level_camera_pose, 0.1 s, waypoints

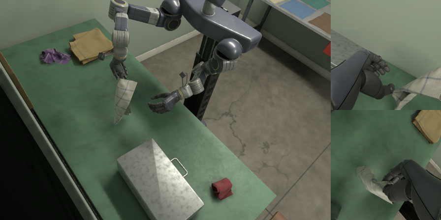R -134 890 824, 35 86 -36, -60 50 62, 0, tips 15 49 121, 20 59 126, 4 53 123, -13 50 122, -28 53 109. L 25 955 749, -88 43 21, 27 7 96, 30, tips 15 -24 125, 21 -69 126, 4 -70 126, -13 -70 122, -28 -72 109. Base. Camera 2041, 8 80 59, 100 -10 0
R467722456535586464440550562000t500500500i500500500m500500500r500500500l500500500 L506739437412543521527507596030t500500500i500500500m500500500r500500500l500500500 B500500500

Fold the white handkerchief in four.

R466722455534586463441550563000t504518490i499481492m500497498l500501500 L504739437412543521527509596031t500499500m500501500 B500499500
